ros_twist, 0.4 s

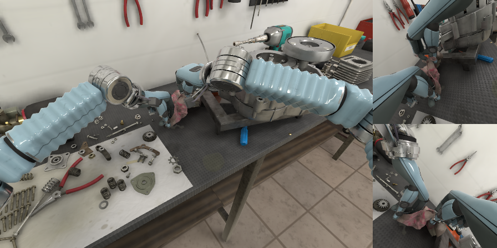R 605 -190 1024, 14 -13 -98, 97 23 11, 0, tips 17 83 125, 18 94 128, 6 70 80, -10 65 58, -22 62 51. L 586 -121 953, -25 -8 -96, -74 66 14, 0, tips 18 -82 126, 18 -97 128, 6 -65 110, -11 -116 121, -21 -61 52. Head -19 41. Camera 126 -27 1356, 71 -24 -66, -32 -95 0

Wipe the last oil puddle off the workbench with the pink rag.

right_twist: {linear: {x: -0.002, y: -0.001, z: -0.011}, angular: {x: 0.00, y: 0.00, z: 0.00}}
right_gripper: {position: 0.000}
right_thumb: {thumb_x: 0.000, thumb_y: 0.000, thumb_z: 0.000}
right_index: {index_x: 0.000, index_y: 0.000, index_z: 0.000}
right_middle: {middle_x: 0.000, middle_y: 0.000, middle_z: 0.000}
right_ring: {ring_x: 0.000, ring_y: 0.000, ring_z: 0.000}
right_little: {little_x: 0.000, little_y: 0.000, little_z: 0.000}
left_twist: {linear: {x: -0.002, y: 0.000, z: -0.010}, angular: {x: 0.00, y: 0.00, z: 0.00}}
left_gripper: {position: 0.000}
left_thumb: {thumb_x: 0.000, thumb_y: 0.000, thumb_z: 0.000}
left_index: {index_x: 0.000, index_y: 0.000, index_z: 0.000}
left_middle: {middle_x: 0.001, middle_y: -0.009, middle_z: 0.013}
left_ring: {ring_x: 0.000, ring_y: -0.035, ring_z: -0.002}
left_little: {little_x: 0.000, little_y: 0.000, little_z: 0.000}
head: {pan: 0.00, tilt: 0.00}
